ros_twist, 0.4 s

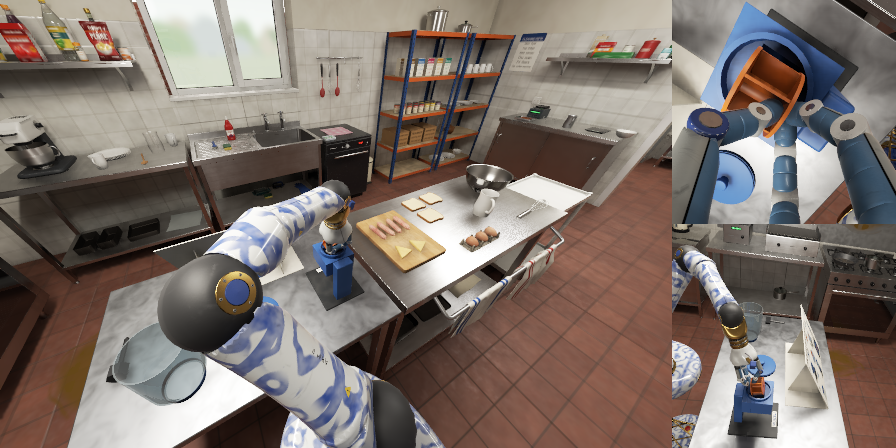R 473 -153 221, 30 -20 -93, -95 -4 -30, 0, tips 0 -9 145, 4 5 146, -6 5 146. Base. Camera 16 108 714, 69 -39 -61, -49 -87 0

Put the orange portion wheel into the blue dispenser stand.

twist: {linear: {x: 0.019, y: 0.000, z: -0.014}, angular: {x: 0.02, y: 0.33, z: 0.00}}
gripper: {position: 0.028}
thumb: {thumb_x: 0.000, thumb_y: 0.000, thumb_z: 0.000}
index: {index_x: 0.000, index_y: 0.000, index_z: 0.000}
middle: {middle_x: 0.000, middle_y: 0.000, middle_z: 0.000}
cmd_vel: {linear: {x: 0.000, y: 0.000}, angular: {z: 0.000}}
